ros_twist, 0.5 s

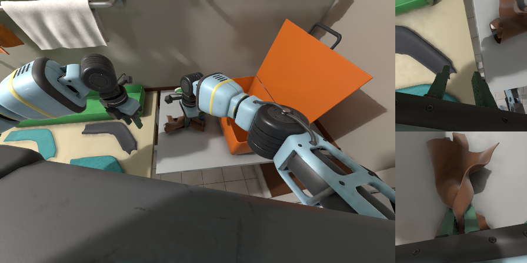R 543 128 802, -12 18 -98, 86 51 -1, 10. L 433 298 904, 0 -1 -100, -20 -98 1, 40. Base. Head 9 57. Camera 178 11 1309, 53 9 -84, 16 -99 0

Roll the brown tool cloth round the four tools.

right_twist: {linear: {x: -0.004, y: -0.004, z: 0.034}, angular: {x: 0.01, y: 0.00, z: 0.00}}
right_gripper: {position: 0.007}
left_twist: {linear: {x: 0.000, y: 0.000, z: 0.000}, angular: {x: 0.00, y: 0.00, z: 0.00}}
left_gripper: {position: 0.040}
cmd_vel: {linear: {x: 0.000, y: 0.000}, angular: {z: 0.000}}
head: {pan: 0.00, tilt: 0.00}
